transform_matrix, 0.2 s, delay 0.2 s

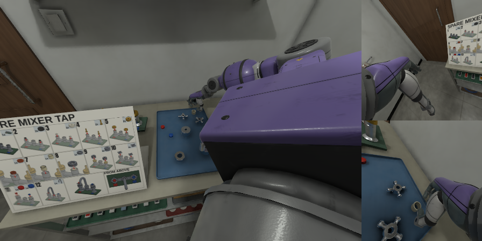R 351 -624 38, 0 0 -100, 96 -27 0, 19, tips 17 23 106, 17 71 108, 6 44 74, -10 41 66. L 401 291 319, 0 0 -100, -100 0 0, 96, tips 15 12 123, 21 -106 124, 4 -106 125, -13 -107 122. Base. Head -60 43. Camera 124 -72 483, 37 -64 -68, -86 -51 0
right matrix: 0.269 0.963 -0.002 0.351 0.963 -0.269 -0.004 -0.624 -0.005 0.000 -1.000 0.038; gripper: 0.019; thumb: 0.017 0.023 0.106; index: 0.017 0.071 0.108; middle: 0.006 0.044 0.074; ring: -0.010 0.041 0.066
left matrix: 0.000 -1.000 0.002 0.401 -1.000 0.000 -0.003 0.291 0.003 -0.002 -1.000 0.319; gripper: 0.096; thumb: 0.015 0.012 0.123; index: 0.021 -0.106 0.124; middle: 0.004 -0.106 0.125; ring: -0.013 -0.107 0.122
base: 0.000 0.000 0.000
head: -1.039 0.742

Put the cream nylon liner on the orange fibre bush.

right matrix: 0.269 0.963 -0.002 0.352 0.963 -0.269 -0.004 -0.621 -0.005 -0.001 -1.000 0.014
left matrix: 0.000 -1.000 0.002 0.402 -1.000 0.000 -0.003 0.291 0.003 -0.002 -1.000 0.319
head: -1.037 0.742
